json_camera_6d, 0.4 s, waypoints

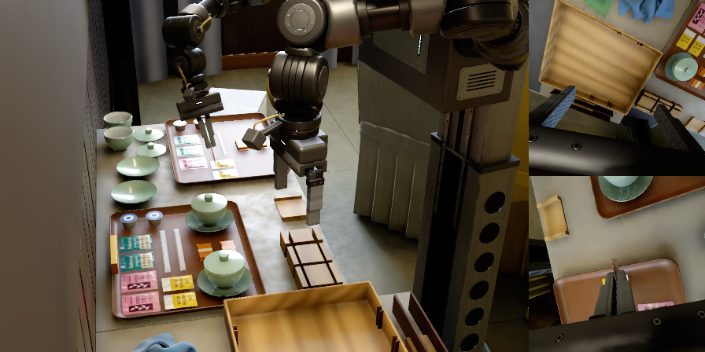R -138 -85 1847, 25 95 19, -96 27 -8, 3. L 52 37 1170, 0 87 49, -39 -45 80, 110. Base. Camera 949, 0 -87 -49
{"right": {"position": [-0.138, -0.085, 1.847], "rotation": [0.122, 0.159, -0.980, -0.960, 0.271, -0.075], "gripper": 0.003}, "left": {"position": [0.052, 0.037, 1.170], "rotation": [-0.920, 0.192, -0.342, -0.393, -0.449, 0.803], "gripper": 0.110}, "base": [0.000, 0.000, 0.000]}

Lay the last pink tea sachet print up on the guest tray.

{"right": {"position": [-0.160, -0.069, 1.896], "rotation": [0.120, 0.165, -0.979, -0.958, 0.279, -0.070], "gripper": 0.004}, "left": {"position": [0.051, 0.037, 1.170], "rotation": [-0.920, 0.192, -0.342, -0.392, -0.449, 0.803], "gripper": 0.110}, "base": [0.000, 0.000, 0.000]}
